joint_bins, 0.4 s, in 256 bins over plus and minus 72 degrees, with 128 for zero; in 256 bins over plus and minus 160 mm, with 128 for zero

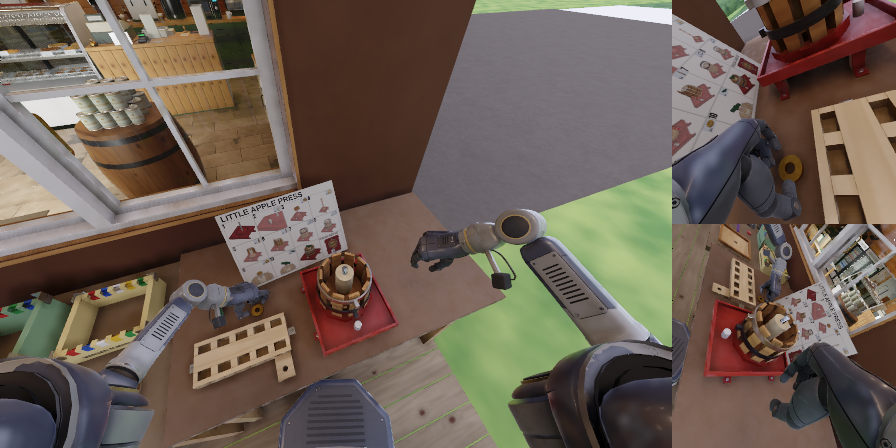R joints 81 60 -86 105 89 -75 -59, 408 -245 271, 10 -2 -99, 26 97 1, 14, tips 15 26 124, 15 67 125, 7 43 74, -10 40 66, -22 39 60. L joints 85 40 -103 70 83 -52 -65, 398 267 23, -12 -9 -99, -66 75 1, 28, tips 16 -17 107, 16 -77 107, 6 -43 74, -10 -40 66, -22 -39 60. Torso joints 722. Base. Camera 110 -2 800, 65 -2 -76, -2 -100 0

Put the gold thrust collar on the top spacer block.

128 128 128 128 128 128 128 37 128 128 128 128 128 128 128 128 128 128 128 128 128 128 128 123 125 130 117 132 132 119 74 128 128 128 128 128 128 128 128 128 128 128 128 128 128 128 129 128 128 128
